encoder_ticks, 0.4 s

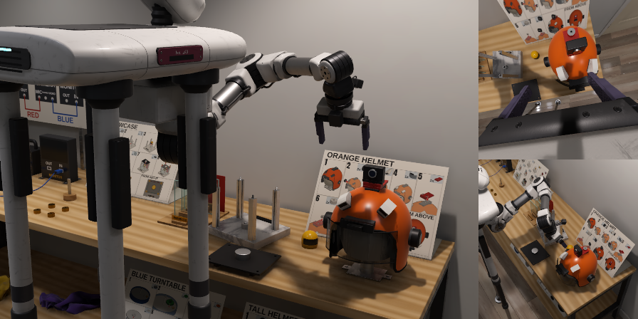R joints -5 115 70 117 80 108 -120, 515 -324 409, 42 4 -91, 10 -99 0, 110. Torso joints 682. Base. Camera -865 -942 752, 80 55 -26, 57 -82 2
1990,3352,2844,3384,2963,3277,688,110,682,0,0,2048

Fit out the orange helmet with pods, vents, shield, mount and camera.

done
